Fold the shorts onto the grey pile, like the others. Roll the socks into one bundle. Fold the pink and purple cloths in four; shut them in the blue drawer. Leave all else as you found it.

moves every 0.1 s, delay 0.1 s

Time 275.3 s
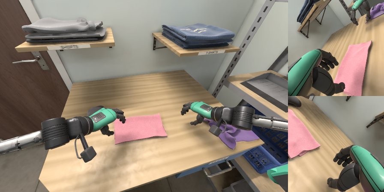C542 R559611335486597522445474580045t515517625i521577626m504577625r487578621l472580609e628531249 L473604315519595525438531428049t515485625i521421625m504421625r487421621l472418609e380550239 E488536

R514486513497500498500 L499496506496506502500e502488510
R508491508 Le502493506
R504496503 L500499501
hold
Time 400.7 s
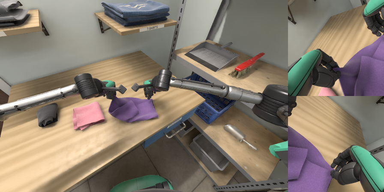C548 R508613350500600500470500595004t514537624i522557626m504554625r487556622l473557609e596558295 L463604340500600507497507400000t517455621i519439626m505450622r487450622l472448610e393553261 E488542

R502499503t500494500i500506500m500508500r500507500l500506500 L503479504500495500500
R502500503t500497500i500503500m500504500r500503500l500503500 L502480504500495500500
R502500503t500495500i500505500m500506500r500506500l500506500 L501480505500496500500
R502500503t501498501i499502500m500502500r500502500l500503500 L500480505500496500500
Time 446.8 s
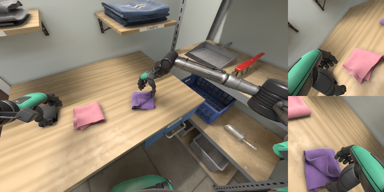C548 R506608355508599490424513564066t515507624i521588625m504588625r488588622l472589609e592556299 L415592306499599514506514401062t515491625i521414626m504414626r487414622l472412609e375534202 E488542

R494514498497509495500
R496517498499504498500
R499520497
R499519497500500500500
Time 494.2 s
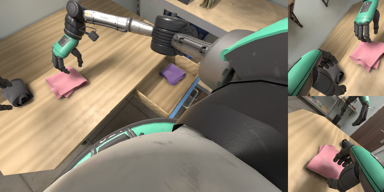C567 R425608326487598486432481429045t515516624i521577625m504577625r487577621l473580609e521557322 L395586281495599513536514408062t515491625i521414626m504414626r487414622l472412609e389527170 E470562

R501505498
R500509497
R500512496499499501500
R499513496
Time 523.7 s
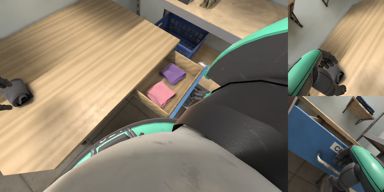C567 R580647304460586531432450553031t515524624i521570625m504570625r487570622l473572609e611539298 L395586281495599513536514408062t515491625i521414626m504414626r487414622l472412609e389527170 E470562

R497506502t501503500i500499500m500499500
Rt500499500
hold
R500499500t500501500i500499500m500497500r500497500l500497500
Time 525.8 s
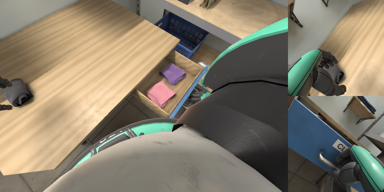C567 R579650305461587531432450553003t515539624i521558626m504557625r487560622l472559609e611541298 L395586281495599513536514408062t515491625i521414626m504414626r487414622l472412609e389527170 E470562

Rt502517492i499489496m501495498r501496499
Rt504528485i499483493m501491496r501495498l500498500
Rt505529484i499483493m500491496r500495498
Rt504528485
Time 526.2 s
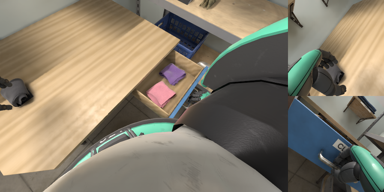C567 R579650305461587531431450553000t515542623i521555625m504555625r488558622l472559609e610542298 L395586281495599513536514408062t515491625i521414626m504414626r487414622l472412609e389527170 E470562

Rm500494497l501496499
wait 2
R499498500
R496499502
R493498505
R490498508m500497498
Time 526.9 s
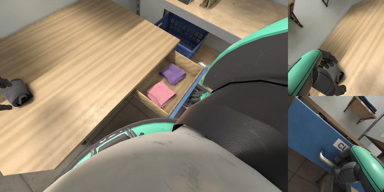C567 R578651306461587531431450553000t516543623i523553624m504552624r487557621l473559609e610542298 L395586281495599513536514408062t515491625i521414626m504414626r487414622l472412609e389527170 E470562

R487498510
R485498512
R483498514
R482498515
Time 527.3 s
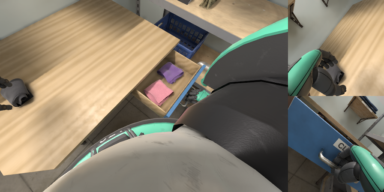C567 R574651309461587531431450553000t516543623i523553624m504552623r487556621l473559609e610541299 L395586281495599513536514408062t515491625i521414626m504414626r487414622l472412609e389527170 E470562

R481498515
R480497516
R480497516t504527486m501498499l502496499
R480497516
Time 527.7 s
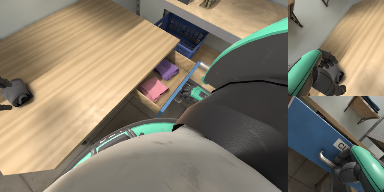C567 R567651315461587531431450553000t516543623i523553624m504552623r487556621l473559609e610540299 L395586281495599513536514408062t515491625i521414626m504414626r487414622l472412609e389527170 E470562

R480498516
R480498516
R480498515
R480498515
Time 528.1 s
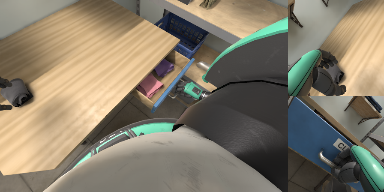C567 R558651322461587531431450553000t516543623i523553624m505552623r487556621l473559609e609541300 L395586281495599513536514408062t515491625i521414626m504414626r487414622l472412609e389527170 E470562

R480498515
R481497515
R481497515
R481498515
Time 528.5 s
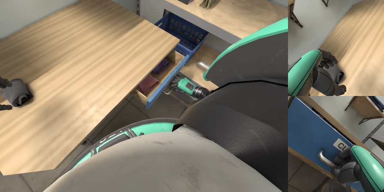C567 R551651327461587531431450553000t516543623i523553624m505552623r487556621l473559609e608541301 L395586281495599513536514408062t515491625i521414626m504414626r487414622l472412609e389527170 E470562

R482498515
R483497514
R484497513
R485498512t505527486m500498500
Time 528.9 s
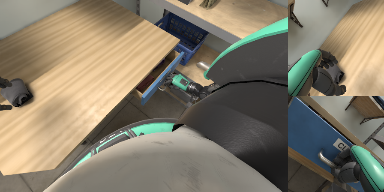C567 R544651333461587531431450553000t516543623i523553624m505552623r487556621l473559609e607543303 L395586281495599513536514408062t515491625i521414626m504414626r487414622l472412609e389527170 E470562

R487498510
R488497509
R489497508
R490497508
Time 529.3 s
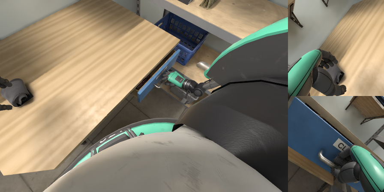C567 R538651338461587531431450553000t516543623i524553624m505552624r487556621l473559609e605545305 L395586281495599513536514408062t515491625i521414626m504414626r487414622l472412609e389527170 E470562

R492498506
R493498505500501500500
R494497505
R494497504
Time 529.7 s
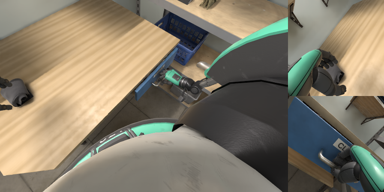C567 R535651340461587531431450553000t517543623i524553624m505552624r487556621l473559609e604546306 L395586281495599513536514408062t515491625i521414626m504414626r487414622l472412609e389527170 E470562

hold
hold
hold
R499498501
R497498502
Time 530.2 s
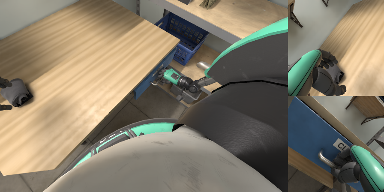C567 R534651341461587531431450553000t517543623i524553624m505552624r487556621l473559609e603546306 L395586281495599513536514408062t515491625i521414626m504414626r487414622l472412609e389527169 E470562

R496497503t505527485i496486494r501498500l501495498
R496497503
R496498503
R496497503i500488495m500499499r500498499
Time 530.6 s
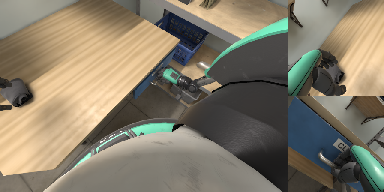C567 R532651342461587531431450553000t516543623i520553624m505552624r488556621l473558609e603546306 L395586281495599513536514408062t515491625i521414626m504414626r487414622l472412609e389527170 E470562

R497497503
R497497502
hold
hold
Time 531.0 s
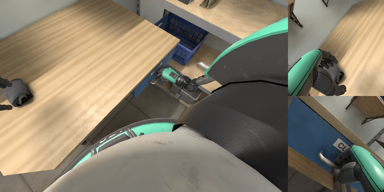C567 R531651343461587531431450553000t517543623i521553624m505552624r488556621l473559609e602547307 L395586281495599513536514408062t515491625i521414626m504414626r487414622l472412609e389527169 E470562

hold
R499497500
R498497501
hold
R498497501t505527486
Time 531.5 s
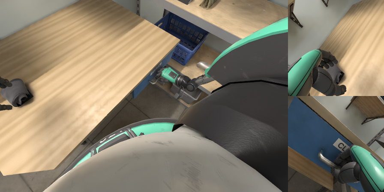C567 R531651343461587531431450553000t517543623i521553624m505552624r488556621l473559609e602547307 L395586281495599513536514408062t515491625i521414626m504414626r487414622l472412609e389527169 E470562

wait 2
R500497500t502514494i499494498m499500500r500499500l500498499
R501497499t500501500i500499500m500500501r500500501l500501500
R502493497t500499500i500501500m500501500r500501500
R505489496t500500499i500501500m500502500r500502499l500502500
R507486494t500501499i500502500m500502499r500503499l500503500
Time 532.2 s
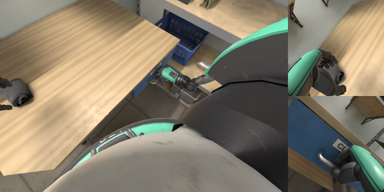C567 R531650343461587531432450553000t516539624i521554625m504553625r488557622l474559608e603546307 L395586281495599513536514408062t515491625i521414626m504414626r487414622l472412609e389527169 E470562

R510482492t501503498i500502499m501501498l500503500
R511478490t500498498i500508499m501508499r500508500l499508501
R513477490t499499500i500504500m500504500r500503501l499503501
R516478488t499491501i500508501m499508501r500507501l499507500
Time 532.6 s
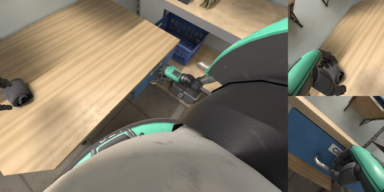C567 R534642341461587531432450553010t516535623i521561625m505561624r488563621l473566609e609538302 L395586281495599513536514408062t515491625i521414626m504414626r487414622l472412609e389527170 E470562

R520479484
R523483481t500489501i500509501m499509501r500509500l500509500
R524487480t500497500i500502500m500502500r500502500l500502500
R523491480t500493500i500506500m500506500r500506500l500506500
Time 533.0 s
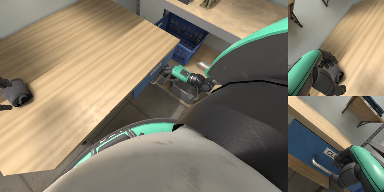C567 R541635335461587531432450553024t515528624i521568626m504567625r488569622l473572609e613531296 L395586281495599513536514408062t515491625i521414626m504414626r487414622l472412609e389527170 E470562

R522492482t500498500i500501500m500501500r500502500l500501500
R518494485t500493500i500507500m500507500r500507500l500507500
R514495488t500489500i500511500m500511500r500511500l500508500
R508497493t500486500i500513500m500514500r500513500l500511500
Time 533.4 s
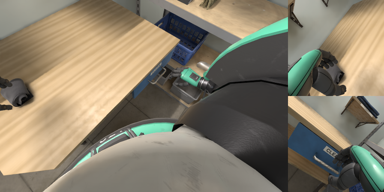C567 R550631328461587531432450553034t515522624i521572626m504571625r488574622l473576609e615525292 L395586281495599513536514408062t515491625i521414626m504414626r487414622l472412609e389527170 E470562

Rr500508500l500506500
R501500500
Rl500502500
Rl500502500
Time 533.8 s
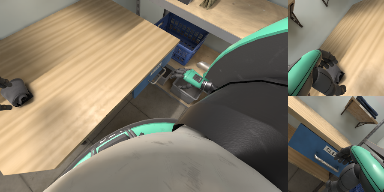C567 R552631326461587531432450553062t515508624i521585626m504585625r488586622l473588609e616523291 L395586281495599513536514408062t515491625i521414626m504414626r487414622l472412609e389527170 E470562

E508494
E529476
E562450
E597422
E626400
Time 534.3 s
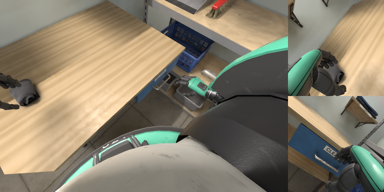C564 R560632320464587534437450559062t515508624i521585626m504585625r488586622l473588609e620524279 L400587289496599514528514405062t515491625i521414626m504414626r487414622l472412609e384528179 E475558

E641387
E641387
E625400
E596424
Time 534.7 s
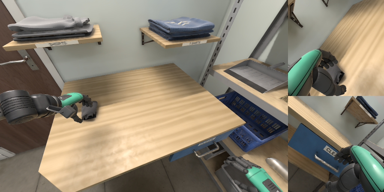C540 R597640273486587548475450583062t515508624i521585626m504585625r488586622l473588609e628533207 L443595327503599514476514404062t515491625i521414626m504414626r487414622l472412609e373537240 E506533

E559454
hold
hold
hold
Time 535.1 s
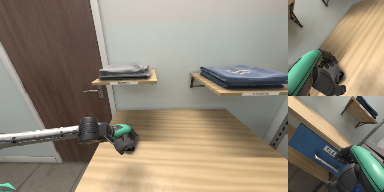C524 R607647237503587550504450587062t515508624i521585626m504585625r488586622l473588609e614539165 L479602339508599512446514417062t515491625i521414626m504414626r487414622l472412609e384543280 E525518

hold
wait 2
L504497499t500501500
L508494497t500502500i500499500m500499500r500499500l500499500
L516489495
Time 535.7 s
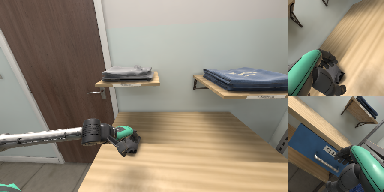C524 R607647237503587550504450587062t515508624i521585626m504585625r488586622l473588609e614539165 L481601339508599512445514418062t515492625i521414626m504414626r487414622l472412609e385544282 E525518

L523484494t500502500i500498500m500498500r500498500l501501501
L528481492l501500500
L529481492t500503500i500497500m500497500r500497500l500498499
L529481492i500498500
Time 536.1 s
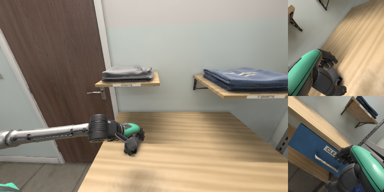C524 R607647237503587550504450587062t515508624i521585626m504585625r488586622l473588609e614539165 L488596337508599512445514417066t515494625i521413626m504413625r487412622l473412609e389547287 E525518

L529481492t500503500i500498500m500498500r500498500
L528481491l500500501
L526482492i500499500m500499500r500499500
L520486494
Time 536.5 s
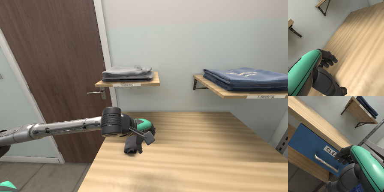C524 R607647236503587550504450587062t515508624i521585626m504585625r488586622l473588609e614539164 L500589334508599512445514417071t515497625i521410626m504410625r487410622l473409608e398551298 E525518

L513491496l500498499
L506496498
Ll500498500
Ll500499500
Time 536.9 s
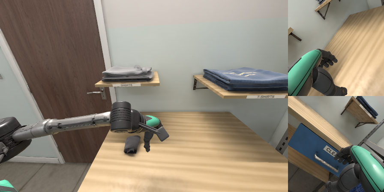C524 R607647236503587550504450587062t515508624i521585626m504585625r488586622l473588609e614539164 L506585332508599512445514417072t515497625i521410626m504410625r487409622l473408608e404552303 E525518

hold
hold
hold
L500499500
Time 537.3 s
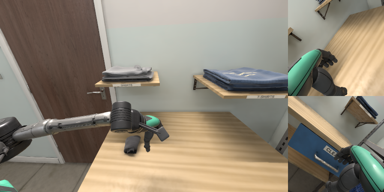C524 R607647236503587550504450587062t515508624i521585626m504585625r488586622l473588609e614539164 L506585332508599512445514417072t515497625i521410626m504410625r487409622l472407608e404552303 E525518

hold
hold
hold
hold
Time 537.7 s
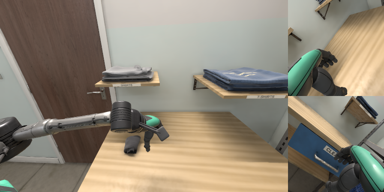C524 R607647236503587550504450587062t515508624i521585626m504585625r488586622l473588609e614539164 L506584332508599512445514417072t515497625i521410626m504410625r487409622l472407608e404552303 E525518

hold
hold
hold
hold
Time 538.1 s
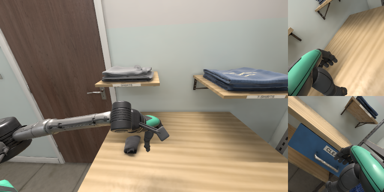C524 R607647236503587550504450587062t515508624i521585626m504585625r488586622l473588609e614539164 L506584332508599512445514417072t515497625i521410626m504410625r487409622l472407608e404552303 E525518

done
